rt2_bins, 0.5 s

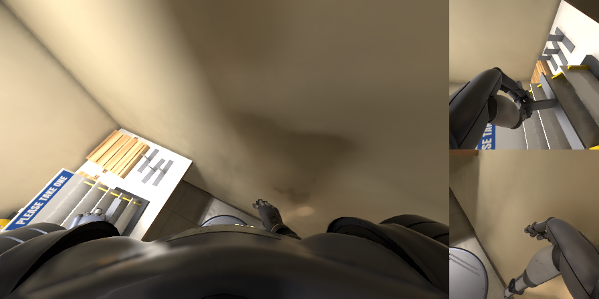R 174 -142 899, -6 11 -99, 100 8 -5, 96, tips 15 -12 123, 21 106 124, 4 106 125, -13 107 122, -28 104 102. L 172 447 1018, 37 62 -70, -91 41 -12, 0, tips 14 -39 123, 23 -53 125, 6 -53 125, -10 -43 56, -22 -42 51. Base. Camera 117 -1 1584, 50 -1 -87, -2 -100 0

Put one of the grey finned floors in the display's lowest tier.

0 128 128 128 128 128 128 0 128 128 128 128 128 128 128 128 128 128 128 128 128 128 128 129 129 119 127 119 119 255 128 128 128 128 128 128 128 128 128 128 128 128 128 128 128 128 128 128
